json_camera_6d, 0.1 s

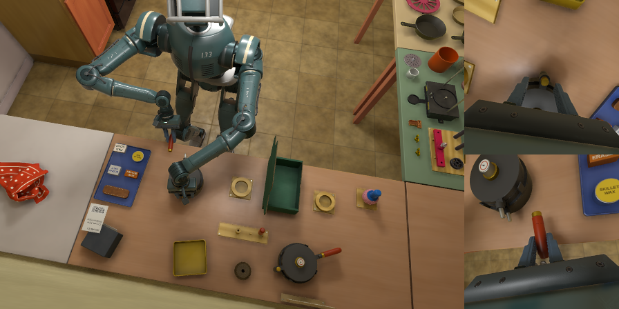R -286 -70 1394, 5 80 59, -99 -2 11, 21. L -200 173 1261, -2 52 85, -100 3 -4, 50. Base. Camera 1335, 3 -38 -92
{"right": {"position": [-0.286, -0.070, 1.394], "rotation": [-0.104, 0.595, -0.797, -0.994, -0.024, 0.111], "gripper": 0.021}, "left": {"position": [-0.200, 0.173, 1.261], "rotation": [0.049, 0.855, -0.517, -0.999, 0.032, -0.043], "gripper": 0.050}, "base": [0.000, 0.000, 0.000]}

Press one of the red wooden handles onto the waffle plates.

{"right": {"position": [-0.274, -0.076, 1.404], "rotation": [0.030, 0.565, -0.825, -0.999, 0.031, -0.015], "gripper": 0.000}, "left": {"position": [-0.200, 0.173, 1.261], "rotation": [0.049, 0.855, -0.517, -0.999, 0.031, -0.043], "gripper": 0.050}, "base": [0.000, 0.000, 0.000]}
